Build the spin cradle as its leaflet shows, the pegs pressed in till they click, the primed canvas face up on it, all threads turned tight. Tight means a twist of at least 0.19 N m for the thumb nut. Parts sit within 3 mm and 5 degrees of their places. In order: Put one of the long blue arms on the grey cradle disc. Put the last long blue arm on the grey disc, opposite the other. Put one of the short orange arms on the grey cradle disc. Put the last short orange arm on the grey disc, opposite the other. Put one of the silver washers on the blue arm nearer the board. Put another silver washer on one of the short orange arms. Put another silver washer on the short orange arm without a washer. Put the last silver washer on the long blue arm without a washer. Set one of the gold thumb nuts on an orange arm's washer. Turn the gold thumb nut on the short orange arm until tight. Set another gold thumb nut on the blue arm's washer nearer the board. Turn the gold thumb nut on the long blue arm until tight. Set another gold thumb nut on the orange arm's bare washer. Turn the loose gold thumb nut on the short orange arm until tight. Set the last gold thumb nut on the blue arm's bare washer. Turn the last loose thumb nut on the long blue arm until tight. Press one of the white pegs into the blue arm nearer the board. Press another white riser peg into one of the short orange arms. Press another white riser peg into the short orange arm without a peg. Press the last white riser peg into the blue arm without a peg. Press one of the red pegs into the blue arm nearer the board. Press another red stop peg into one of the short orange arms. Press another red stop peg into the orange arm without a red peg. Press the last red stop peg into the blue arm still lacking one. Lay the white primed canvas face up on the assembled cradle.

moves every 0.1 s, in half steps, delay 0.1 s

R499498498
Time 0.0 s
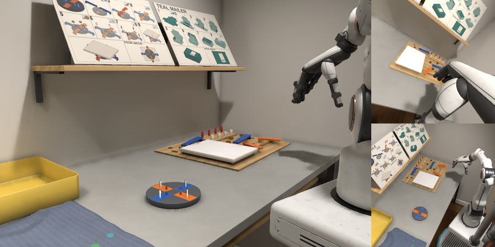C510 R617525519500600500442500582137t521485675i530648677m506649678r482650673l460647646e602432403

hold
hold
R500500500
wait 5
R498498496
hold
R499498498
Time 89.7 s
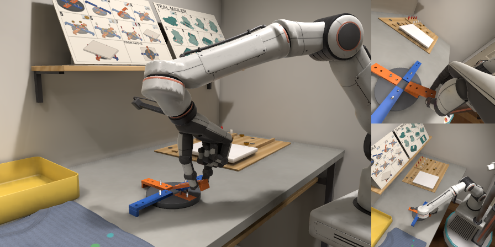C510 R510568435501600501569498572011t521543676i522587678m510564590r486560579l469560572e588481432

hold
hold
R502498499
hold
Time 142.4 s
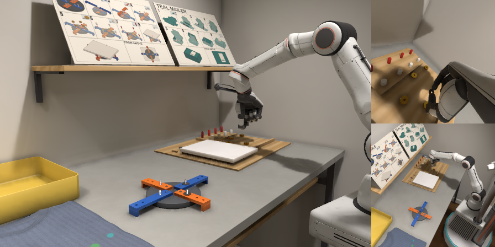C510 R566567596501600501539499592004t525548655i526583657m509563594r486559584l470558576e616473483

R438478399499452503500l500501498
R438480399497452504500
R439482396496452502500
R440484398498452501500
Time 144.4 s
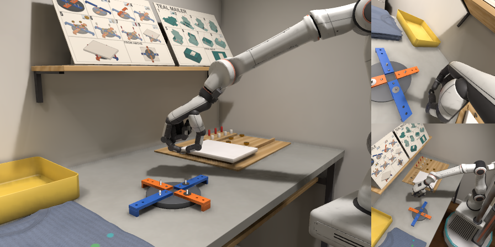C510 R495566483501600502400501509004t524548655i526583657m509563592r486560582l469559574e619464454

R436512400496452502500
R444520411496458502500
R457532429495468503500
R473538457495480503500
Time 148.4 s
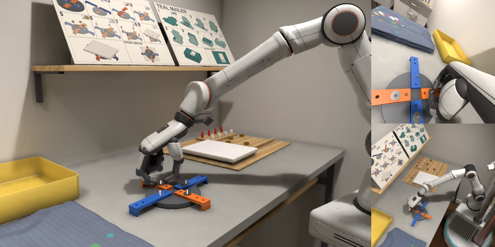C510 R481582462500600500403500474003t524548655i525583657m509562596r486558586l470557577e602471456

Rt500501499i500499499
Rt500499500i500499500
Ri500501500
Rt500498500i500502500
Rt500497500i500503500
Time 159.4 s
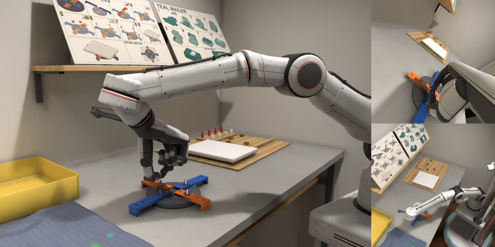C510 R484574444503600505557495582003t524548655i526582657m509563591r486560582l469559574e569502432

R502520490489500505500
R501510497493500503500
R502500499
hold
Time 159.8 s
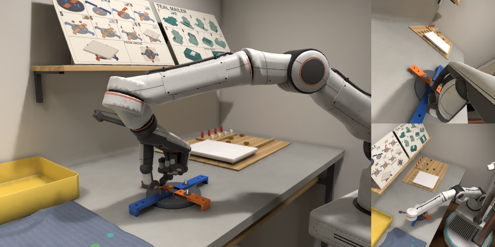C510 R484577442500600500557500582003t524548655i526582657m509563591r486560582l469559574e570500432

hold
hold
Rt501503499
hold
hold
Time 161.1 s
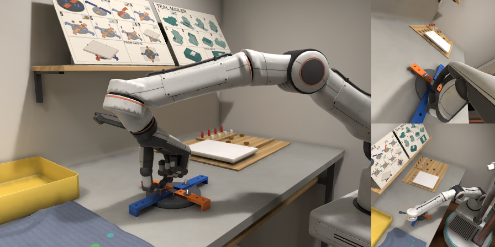C510 R484578442500600500557500582003t525548655i526582657m509563591r486560582l469559574e570500432

R503502501
R503504501
R503504501
R502506499
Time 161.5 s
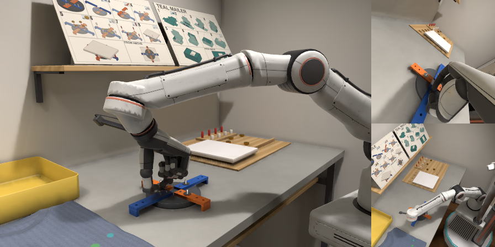C510 R484580442500600500557500582003t525548655i526582656m509563591r486560582l469559574e570500432

R503498501
hold
hold
R502498499
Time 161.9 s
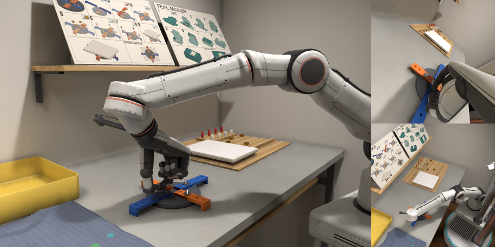C510 R484579442500600500557500582003t524548655i526582656m509563591r486560582l469559574e570500432

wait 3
R502500499
hold
R502502499
hold
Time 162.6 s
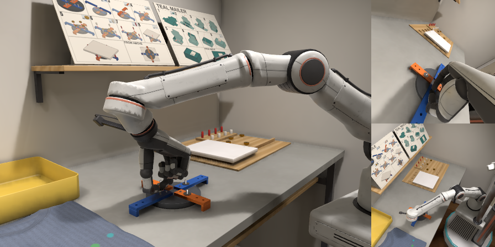C510 R484580442500600500557500582003t524548655i526582656m509563591r486560582l469559574e570500432

R502500499
hold
hold
R504500500
hold
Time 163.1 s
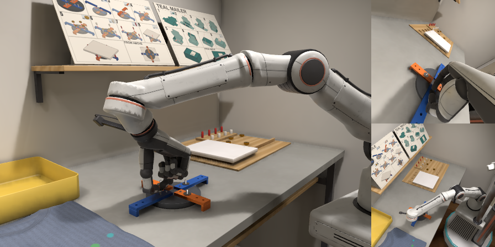C510 R484580442500600500557500582003t524548655i526582656m509563591r486560582l469559574e570500432

R501500502
hold
R501500502
hold
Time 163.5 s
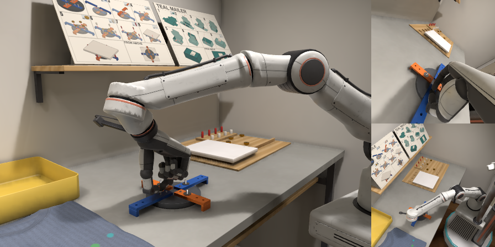C510 R484580442500600500557500582003t524548655i526582657m509563591r486560582l469559574e570500432

R502500499
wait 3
R503504501
R503508501
R502508499
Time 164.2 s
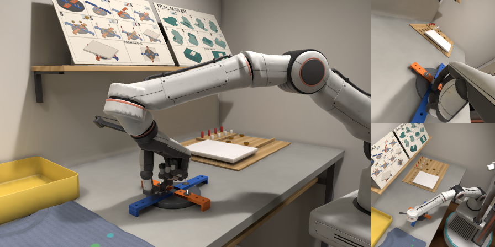C510 R484581442500600500557500582003t524548655i526582657m509563591r486560582l469559574e570500432

R500506500
R503506501
R503508501
R503498501
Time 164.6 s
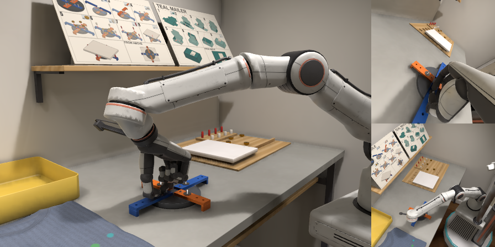C510 R484583442500600500557500582003t524548655i526582656m509563591r486560582l469559574e570501432

R502498499
hold
hold
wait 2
Rt502503499
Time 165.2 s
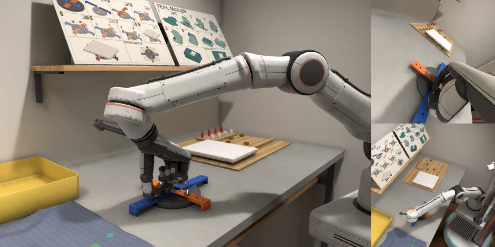C510 R484582442500600500557500582003t524548655i526582656m509563591r486560582l469559574e569501432

Rt501502499i500499499
Rt500499500i500501500
hold
Rt500498500i500502500
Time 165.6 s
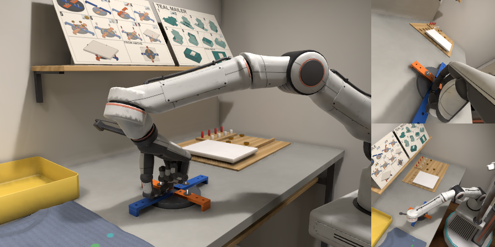C510 R484582442500600500557500582004t525548655i526582656m509563591r486560582l469559574e569501432

Rt500497500i500503500
Rt500499500
hold
hold
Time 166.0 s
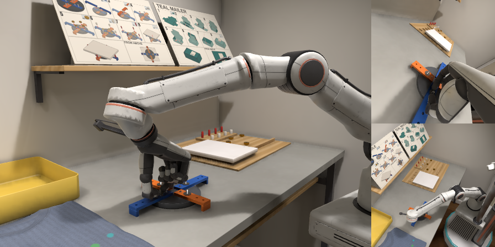C510 R484583442500600500557500582006t525546655i526584656m509563591r486560582l469559574e569501432

Rt500497500i499507501m500499503r500499503l500499502
R503496501i498508501m500499508r500500505l501498505
R503490501t500498500i498509502m500500509r500499506l500500505
R503484501i498506502m500500508r500500505l501498506
R501478502i499501500m500500506l501498504
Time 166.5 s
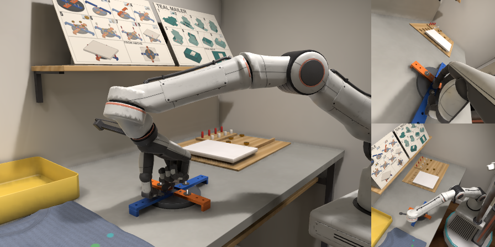C510 R484581442500600500557500582013t524544655i524592657m509562600r486559588l469558579e570500432

R501476502i500497499r500500503l501498504
R503484501r500500503
R502492499
Rr500499502l500500501
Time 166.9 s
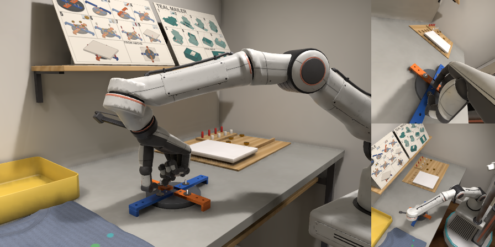C510 R484578442500600500557500582012t524544655i524591657m509562605r486559591l470555584e570500432

Ri500499500m499500501
Rt500498500i500501500r500499501
R504490503t500496500i500503500
R504476503t500499500i500501500
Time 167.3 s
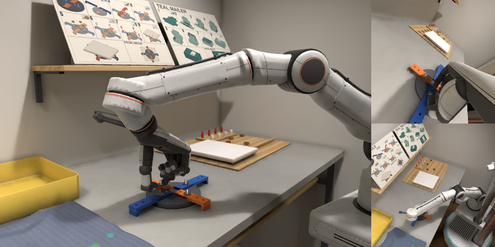C510 R484577442500600500557500582013t524543655i525591657m509562605r486558593l469555585e570500432

R509462518500492500500t500497500i500502500
R517452541500484500500t500498500
R530456568500474500500
R538470588500466500500
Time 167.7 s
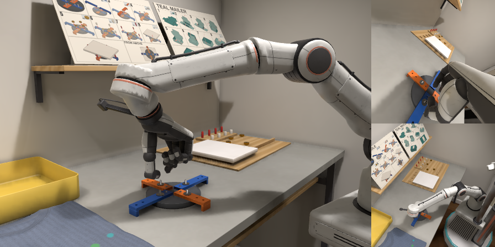C510 R487568450500600500547500588017t524539655i525594657m508562605r486557593l469555585e578490436

R545478603500460500500
R546480611500456500500
R547480613500456500500
R548480614502456499500
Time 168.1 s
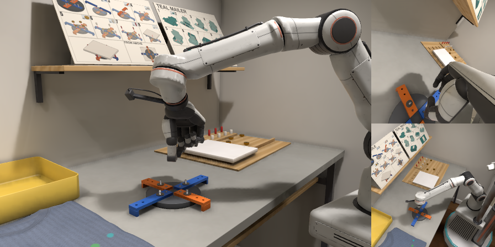C510 R495565471500600499520501598017t524539655i525594657m508562605r486557593l469555585e592477443

R548480614503454501500
R547482613503456501500
R548484614503456501500
R548488614501456502500
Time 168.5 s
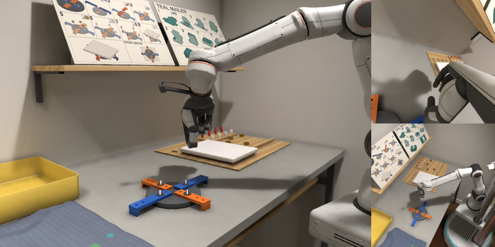C510 R507561499501600499481501598017t524539655i525594657m508562605r486557593l469555585e615465451

R548492614501456502500
R550494618503454501500
R546496611504458503500
R539498596502464504500
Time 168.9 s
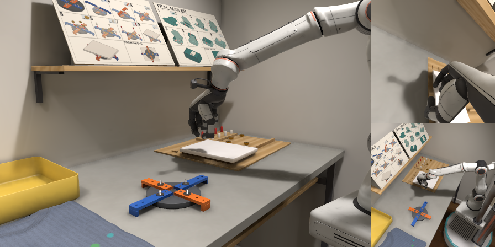C510 R517560524501600499449501586017t524539655i525594657m508562605r486557593l469555585e626463455

R536502585501468502500
R532502580501470502500
R530504577501472502500
R530504572502474504500
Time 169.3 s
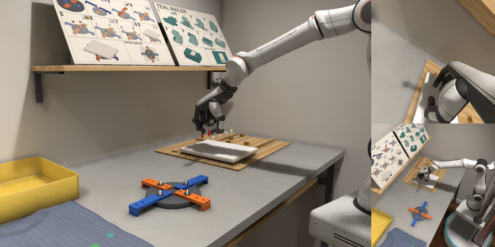C510 R524561541501600499430502571017t524539655i525594657m508562605r486557593l469555585e626464460

R529506570502474504500
R530506572503474501500
R531510569500472500500
R532512571501472502500
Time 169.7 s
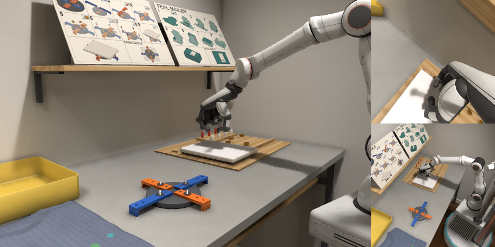C510 R530562555501600500418501557017t524539655i525594657m508562605r486557593l469555585e625465466

R534514581501468502500
R539516590501464502500
R541518600501462502500
R545520607500458500500
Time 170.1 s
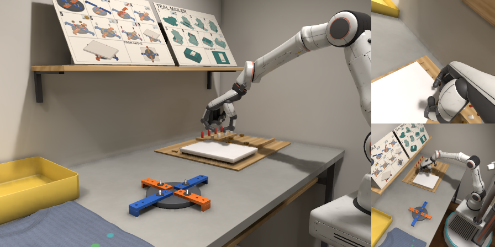C510 R537566573500600500406500534018t524539655i525594657m508562605r486557593l469555585e621470480

R543520604500458500500
R539520590501464502500
R534518579501468502500
R529530570500474500500
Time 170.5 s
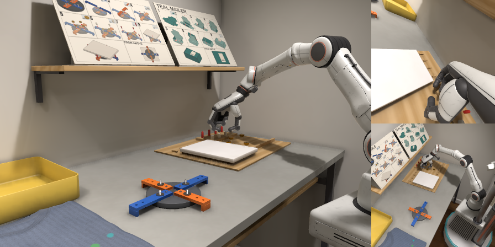C510 R546570595500600500400500505018t524539655i525594657m508562605r486557593l469555585e618485502

R525546557500478500500
R516548534500486500500
R506538513
R501518502502500499500
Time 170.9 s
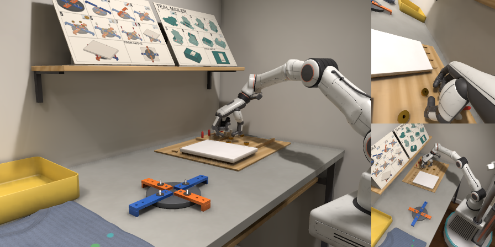C510 R551580606500600499400499491018t524539655i525594657m508562605r486557593l469555585e617502517

R499506498
hold
R501498497
hold
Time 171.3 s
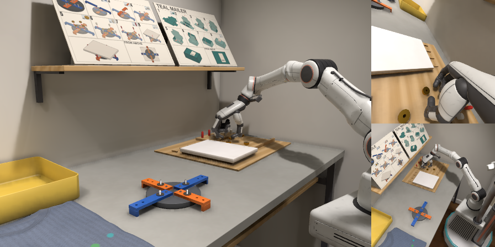C510 R550581606500600500400500491018t524539655i525594657m508562605r486557593l469555585e617503518

hold
hold
R501498497
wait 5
R500500496
R501502493
R500504491
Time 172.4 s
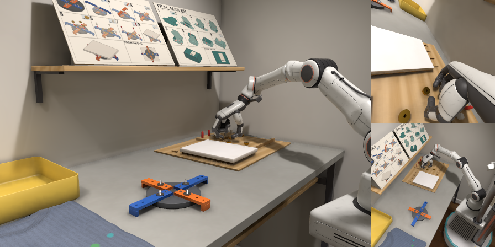C510 R550582605500600500400500491018t524539655i525594657m508562605r486557593l469555585e617502517

R499504489
R501506488
R502506490
R503508492
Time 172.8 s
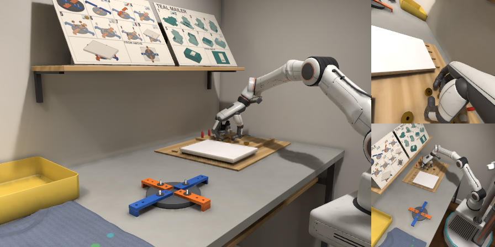C510 R550583603500600500400500491018t524539655i525594657m508562605r486557593l469555585e617500516

R501506493
R501506493
R501508493
R501508493
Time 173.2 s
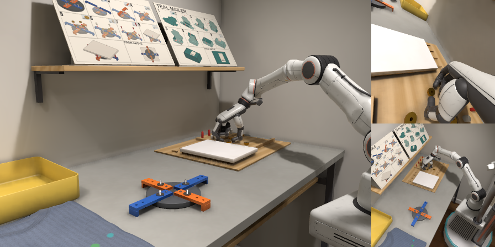C510 R550585602500600500400500491018t524539655i525594657m508562605r486557593l469555585e617499515

R500508496
R501508497
R502498499i499501501
Ri499501501
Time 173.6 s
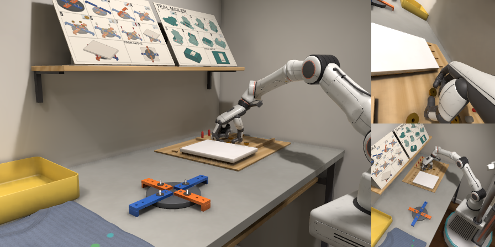C510 R550586602500600500400500491017t524539655i525593656m508562605r486557593l469555585e617499515

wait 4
Rt500502500i500500501
Rt500506500i500495500
Rt500505500
Ri501495500
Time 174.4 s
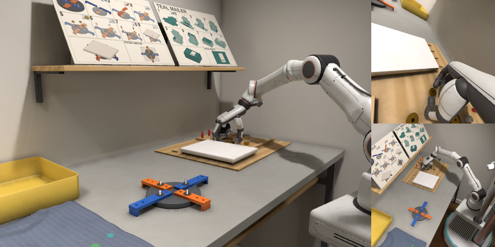C510 R550586602500600500400500491013t524543655i524592657m508562605r486557593l469555585e617499515

Rt500502500i501495500
Ri501495500
Rt500498500i500499500
Rt500501498i500497498m500500499r500500499l501500499
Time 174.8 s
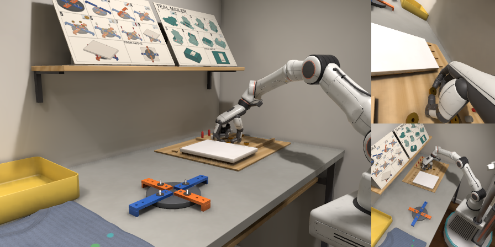C510 R550586602500600500400500491009t524545655i525588657m508561605r486557593l469555585e617499515

Rt501505497i501494497m501500495r500500496l501501496
R501500497t501508497i501493497
Rm500500495r500500496l501501496
R502500499t501509498i501493498m500500495r500500496l501501496
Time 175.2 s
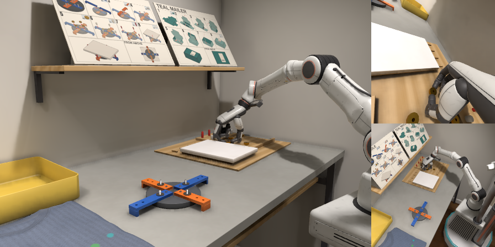C510 R550587602500600500400500491008t525545654i526586655m509562601r486557590l470556581e617499515

Rr500501496
Rm500500496r500501496l500501497
Rt501508497i501492497m500500496r500501496l500501497
hold
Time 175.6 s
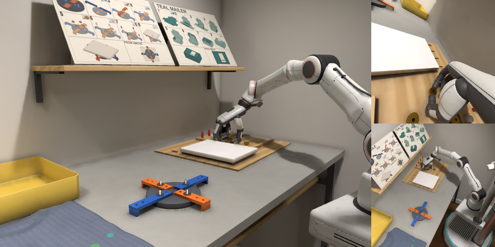C510 R550586602500600500400500491007t524546654i526586656m509562595r486558585l470558576e617499515

Rm500501496r500501496l500501497
hold
hold
R499488498m500502498r499502499l500501499
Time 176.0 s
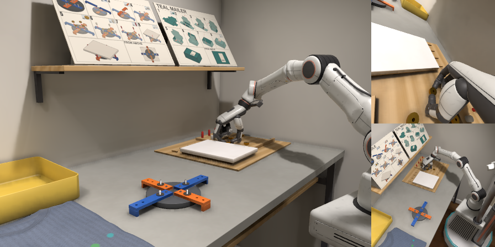C510 R550586602500600500400500491007t524546654i525586656m509563591r486559581l469559573e617499515

R498470496500498500500
R494446483502496499500
R486432467502496499500
R471438434500492500500
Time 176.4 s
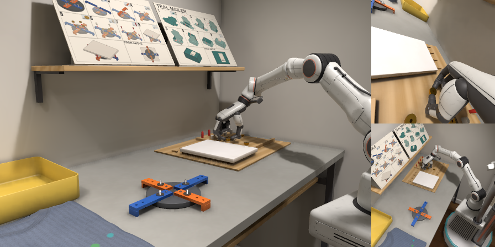C510 R550581600500600500401500490008t524546654i525586656m509564589r486561580l469560572e617497513

R457454410500486500500
R450466395499482498500
R450470391497482499500
R449472389498484501500
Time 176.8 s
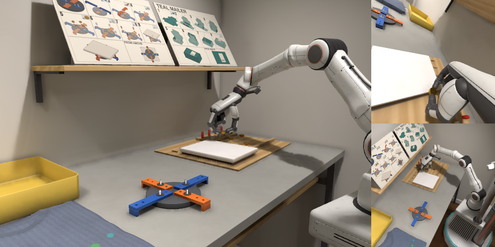C510 R540569580500600501402501479008t524546654i525586656m509564589r486561580l469560572e615483499

R449474389498484501500
R449476389497482499500
R450478391497482499500
R449482389498484501500
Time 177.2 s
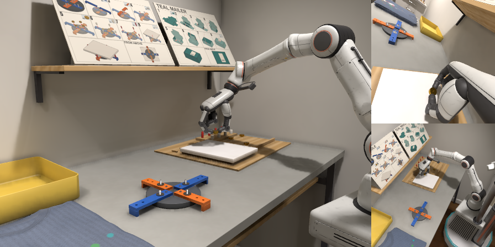C510 R530565559500600501405501468008t524546654i525586656m509564589r486561580l469560572e614477489

R449486389498484501500
R450490391498482501500
R450494391498482501500
R450498391498484501500
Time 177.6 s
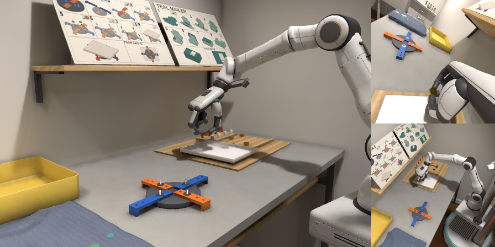C510 R518562535500600501410501456008t524546654i525586656m509564589r486561580l469560572e613473479

R450502391498484501500
R450506391498484501500
R449508389496482502500
R450512391498482501500
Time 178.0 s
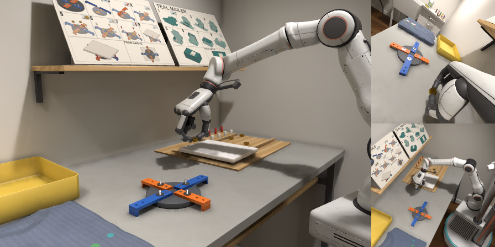C510 R504563507501600501417501444008t524546654i525586656m509564589r486561580l469560572e608471470

R450516391498484501500
R450518391498484501500
R451518393499484503500
R452518395497484504500
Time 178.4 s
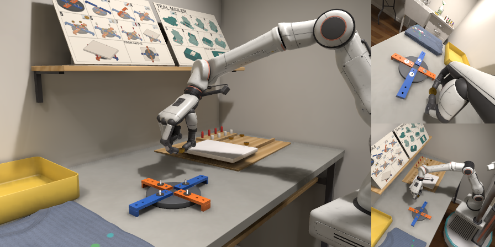C510 R493567483502600501425502433008t524546654i525586656m509564589r486561580l469560572e602473465

R453520396497484504500
R462530416499486503500
R473538440499490503500
R484538468
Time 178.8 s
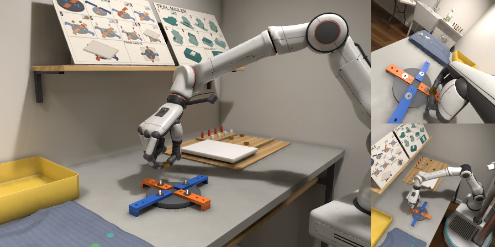C510 R483573463501600501434502425008t524546654i525586656m509565589r486561580l469560572e594477461

R495530489
R501516502
hold
hold
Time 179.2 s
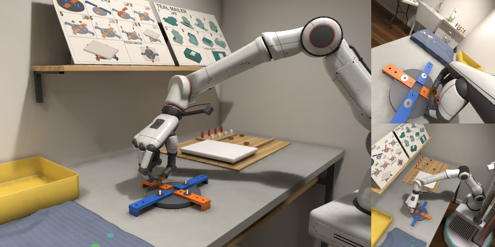C510 R481579460500600501434501425008t524546654i525586656m509565589r486561580l469560572e592478461

R503498501
hold
hold
R503498501
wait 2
R503496501
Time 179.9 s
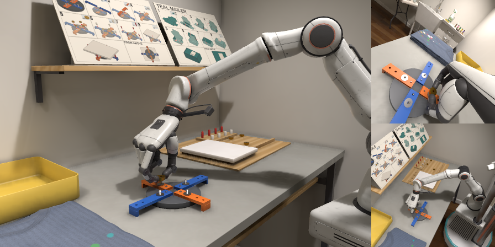C510 R481579460500600501434500425008t524546654i525586656m509565589r486561580l469560572e592478461

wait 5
R503498501
R500498504
R498500505
R501502502
R502504499
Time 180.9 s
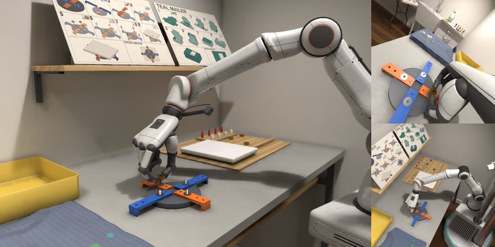C510 R481579461500600501434500425008t524546654i525586656m509565589r486561580l469560572e592478462

R502504499
R502504499
R504504500
R504506500
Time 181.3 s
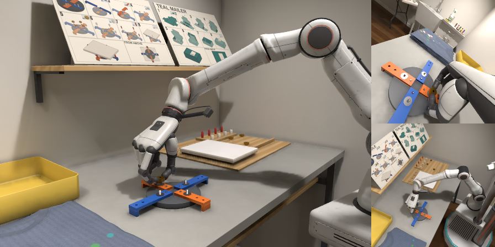C510 R481580461500600501434500425008t524546654i525586656m509565589r486561580l469560572e591479462

R502508499
R502498499
hold
hold
